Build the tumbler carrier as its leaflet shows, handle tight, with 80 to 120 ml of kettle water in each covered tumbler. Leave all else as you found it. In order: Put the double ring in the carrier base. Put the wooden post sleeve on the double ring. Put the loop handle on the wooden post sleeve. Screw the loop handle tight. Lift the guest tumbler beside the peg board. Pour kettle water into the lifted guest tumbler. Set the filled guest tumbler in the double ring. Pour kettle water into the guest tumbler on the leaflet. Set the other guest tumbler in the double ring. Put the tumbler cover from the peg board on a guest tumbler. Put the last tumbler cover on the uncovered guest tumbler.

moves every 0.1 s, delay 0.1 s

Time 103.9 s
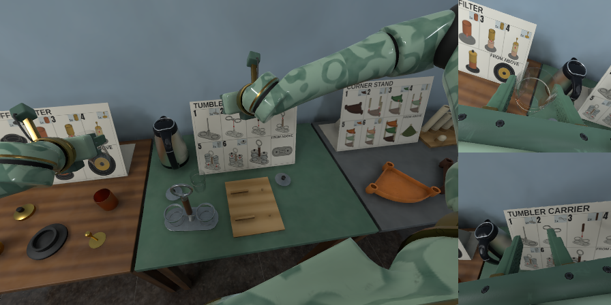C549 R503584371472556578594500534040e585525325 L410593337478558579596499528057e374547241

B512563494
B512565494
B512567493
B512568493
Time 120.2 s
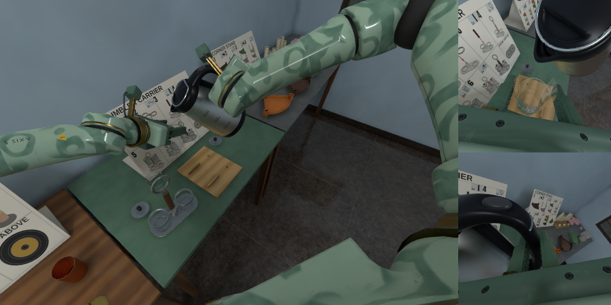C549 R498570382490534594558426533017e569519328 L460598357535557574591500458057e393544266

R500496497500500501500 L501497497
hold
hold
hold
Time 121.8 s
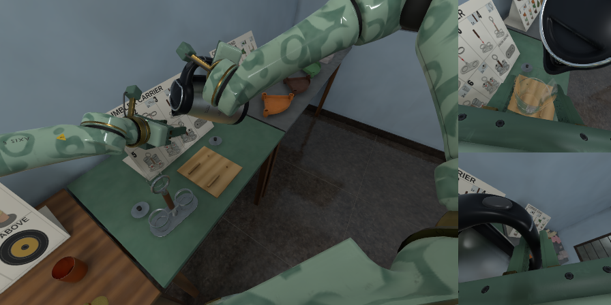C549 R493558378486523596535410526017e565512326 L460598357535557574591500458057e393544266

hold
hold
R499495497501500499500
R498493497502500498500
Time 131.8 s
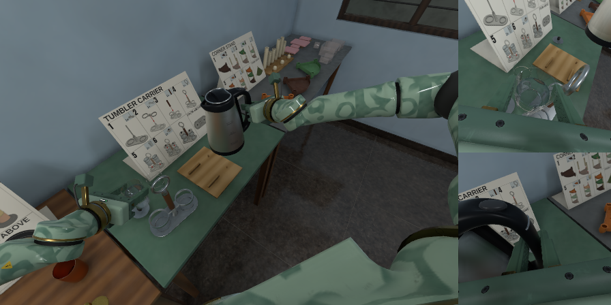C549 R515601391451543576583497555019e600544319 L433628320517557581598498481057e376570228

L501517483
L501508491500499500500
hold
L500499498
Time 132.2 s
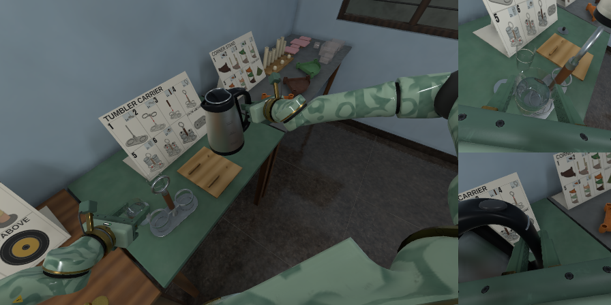C549 R515601391451543576583497555019e600544319 L433637312513557581599498485057e377576223

hold
L501499499
L508500503
L515502507
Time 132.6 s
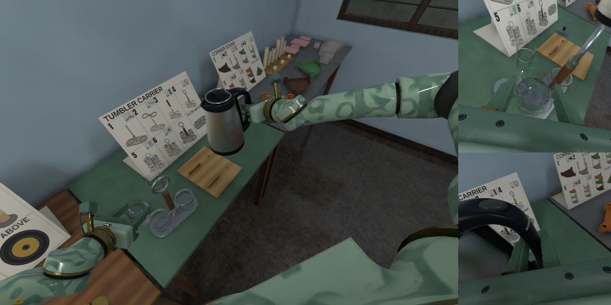C549 R515601391451543576583497555019e600545319 L433637312513557581599498485057e377576223

L520506509
L521511508500500500500
R500496498 L513517504
R500496498499500504500 L505521500
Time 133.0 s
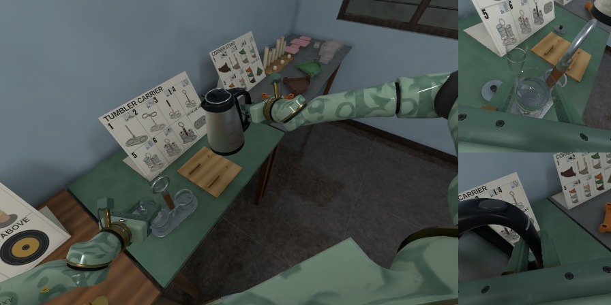C549 R515601391451543576583497555019e599545319 L441641316513557581599499485057e382582229

L501523499500500500500
L499523499
L500518498
L500512498
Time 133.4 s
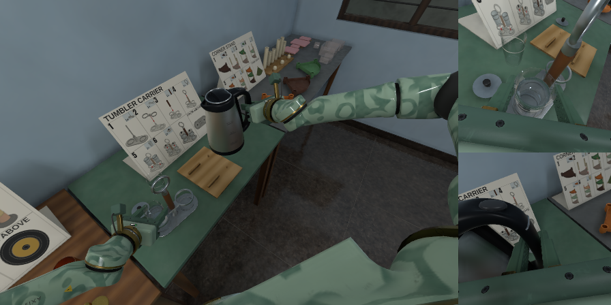C549 R515601391451542576583498555019e600545319 L442650316513557581599499485057e387587229

L500509498
L500507499e501503503
L500504499e499502503
hold
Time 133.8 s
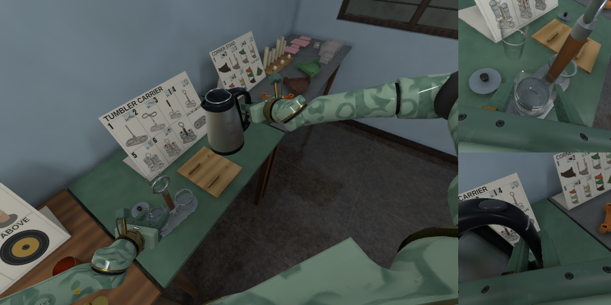C549 R515600391451542576583498555019e600545319 L442655316513557581599499485057e388589229

hold
hold
L499502498499500500528
hold
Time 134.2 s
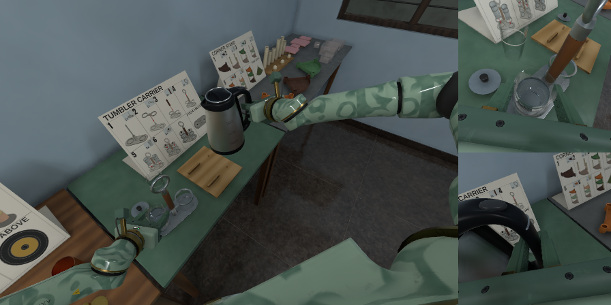C549 R515600391451542576584498555019e600544319 L442655316513556582599499485057e388589229

hold
L501500499
L501498497
L499494491
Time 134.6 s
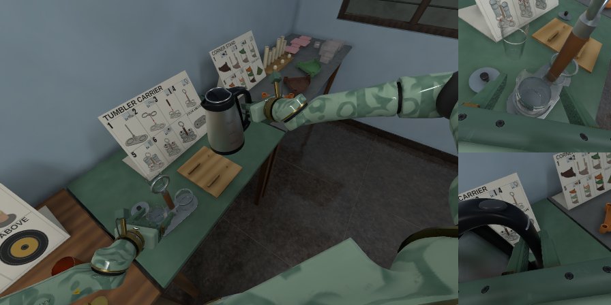C549 R515600390451542576583498555019e600544318 L442656316513557581599499485085e388589229

L497487483
L495476475
L493468474
L485468494500503500500
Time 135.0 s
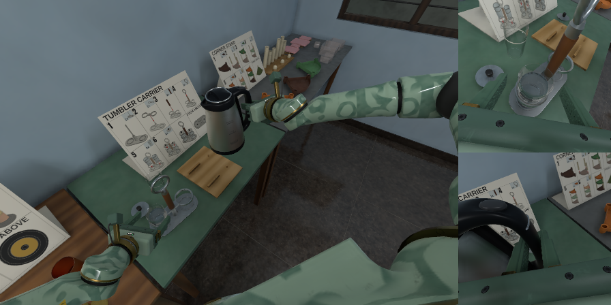C549 R515600390451542576583498555019e600544318 L441650310513557581599499485085e384586224

L476474520500507500500
L475482539500509501500
L478490547500508501500
L485495548501508501500
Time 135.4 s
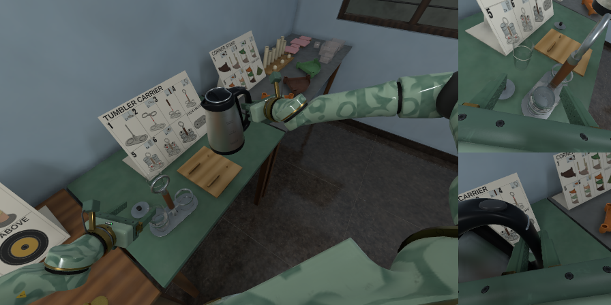C549 R515600390451542576583498555019e600544318 L432639316519558579597499477085e377574226

L491498545501508501500
L496500535500507501500
L499501523500505500500
L500500510
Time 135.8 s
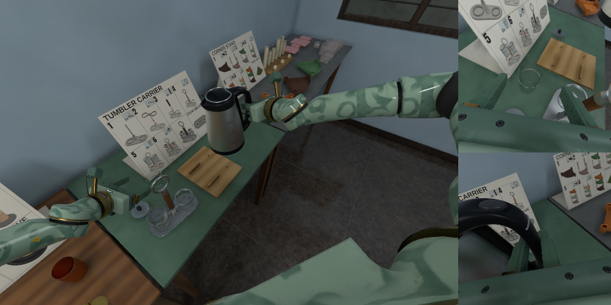C549 R515600390451542576584498555019e600544318 L428639335528557577594500466085e380569240

hold
L500499498
hold
hold
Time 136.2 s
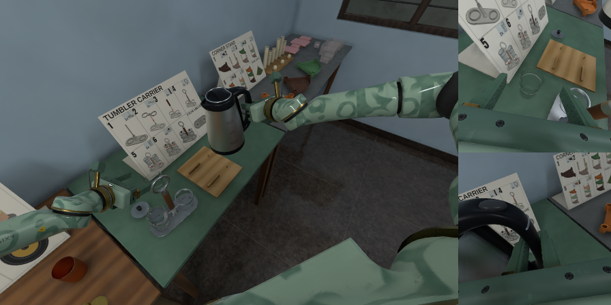C549 R515600390451542576583498555019e600544318 L427639338530557577593500464085e381568243

hold
L500500499
hold
hold
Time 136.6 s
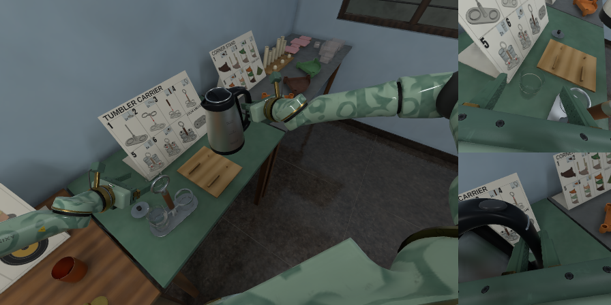C549 R515600390451542576583498555019e600544318 L427639338529557577593500464085e381568243

hold
L501508502
L502518506499501500500
L505525511
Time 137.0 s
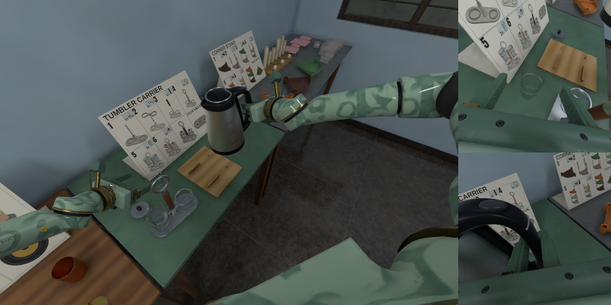C549 R515600390451542576583498555019e600544318 L427641339529557577593500464085e382570243

L507527516500500501500
L507522517
L507516515
L506511514
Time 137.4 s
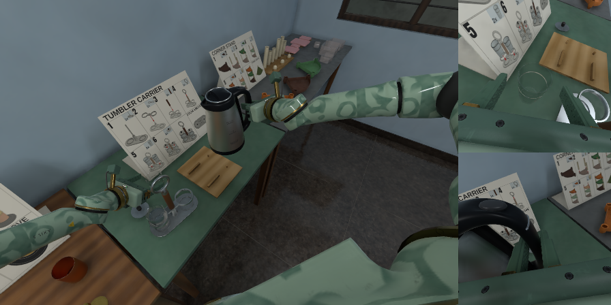C549 R515600390451543576583498555019e600544318 L430652345530558576593500463085e391578249

L505509511
L503504506
hold
hold
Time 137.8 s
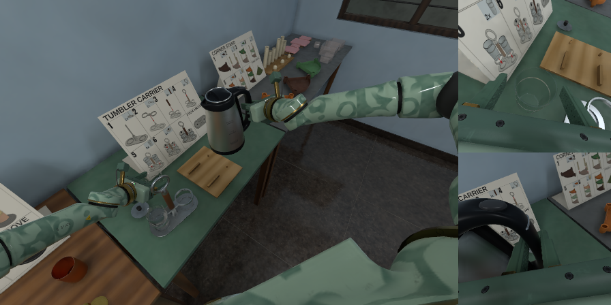C549 R515600390451542576583498555019e600544318 L432656350530558576593500463085e397581253

hold
hold
L500499499500500500469
hold
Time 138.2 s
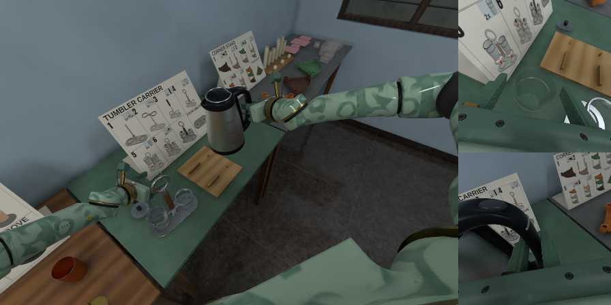C549 R515600390451542576583498555019e600544318 L432656350529557576593500464085e397581253

hold
L500499499
hold
L500499499500500500496
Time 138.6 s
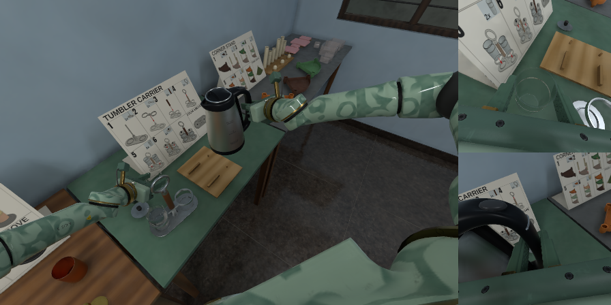C549 R515600390451542576583498555019e600544318 L432656351530558576593500464057e397581253

hold
hold
L500490499
L500479500
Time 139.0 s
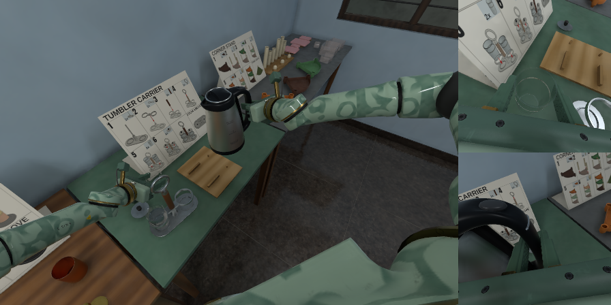C549 R515600390451542576583498555019e600544318 L432656351530558576593500464057e397581253

L498465502
R499497498 L496455503
R496502499 L495448505
R492509500 L495446506500501500500
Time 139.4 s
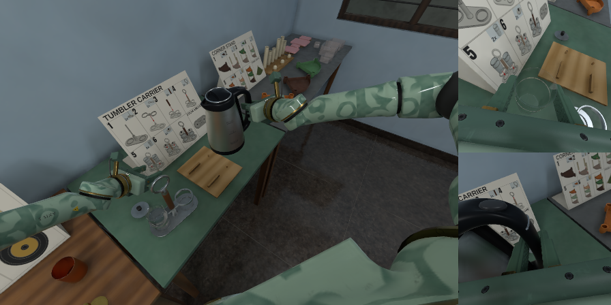C549 R515600391451542576584498555019e600544318 L431643352529558576593500464057e391569255

R488518500 L498446507
R486522500499499502500 L503448507500501500500
R486514498501499499500 L522459506500503500500
R488500496504500495500e485497508 L540472506500504500500
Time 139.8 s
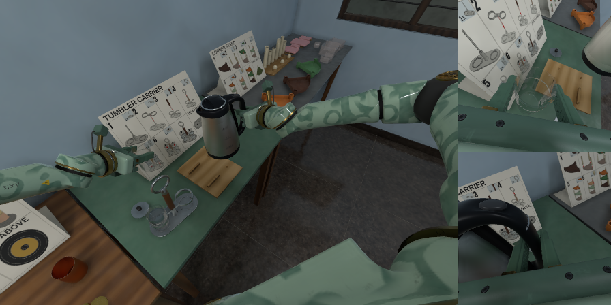C549 R510608392451542576583497555019e594550321 L430620355530558576593500463057e387548259

R490484494506500491500e488485508 L549481505
R490473492506500489500e492481506 L547486503500501500500
R490470491507500488500 L535490502500501500500
R489469491508500488500 L523493500
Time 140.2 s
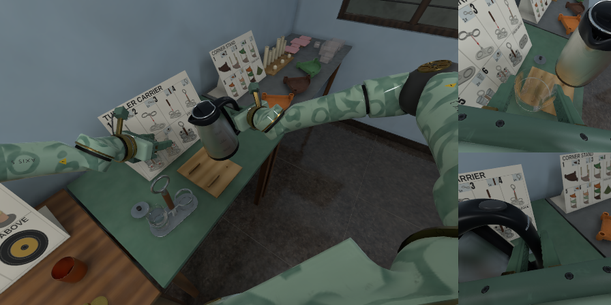C549 R506605390458543580581477554019e588545325 L448612358532558575592500460057e395540267

R488471491508500488500 L511496499
R487472491508500488500 L504497499
R486474490508500488500
R486473490509500487500
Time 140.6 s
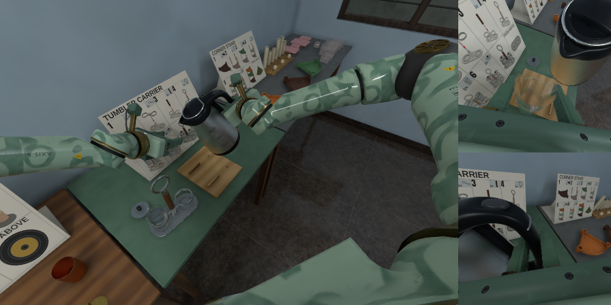C549 R501595388467540585575456550019e582539327 L455610359533558574591500459057e398539270

R486474490509500487500
R486475490508500487500
R488478491507500490500e482488503
R492482493506499493500e488490501
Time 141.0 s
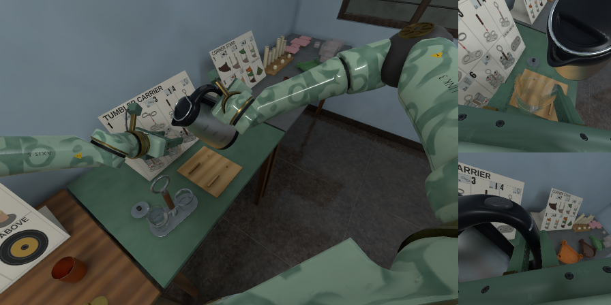C549 R495585384476535591560432542017e573534330 L455610359533558574591500459057e398539270

R496489496 Le498503498
R499494498501500500500
hold
R500494499
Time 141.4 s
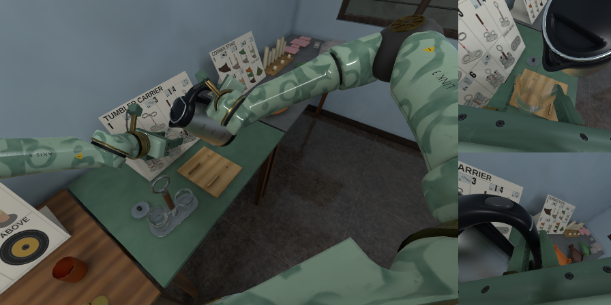C549 R492582382478532592554426539017e569533330 L455611359533558574591500459057e398540270

hold
hold
R501497497
hold
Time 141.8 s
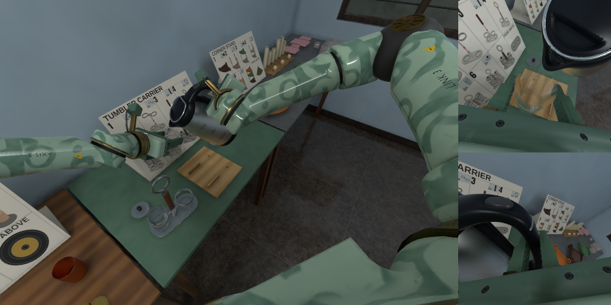C549 R492581383479532592554425538017e569532330 L455610359533558574591500459057e398540270

L500498498
hold
hold
hold
